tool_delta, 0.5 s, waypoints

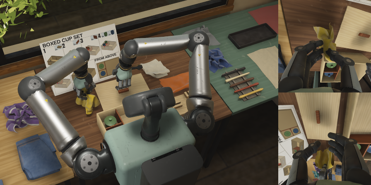R -22 1378 1158, -15 98 12, 41 18 -90, 20, tips 0 -20 145, 23 18 147, 0 18 147, -23 18 146. L -189 1398 1097, 7 100 4, 87 -8 49, 0, tips 0 12 143, 23 -12 146, 0 -6 147, -23 -13 146. Base. Camera 1554, 4 78 62, 100 -5 0

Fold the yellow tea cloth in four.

R500500500500500500499t500500500i500499500m500501500r500500500 L500500500500500500499t500495498i500500500m500506497r500500500 B500500500
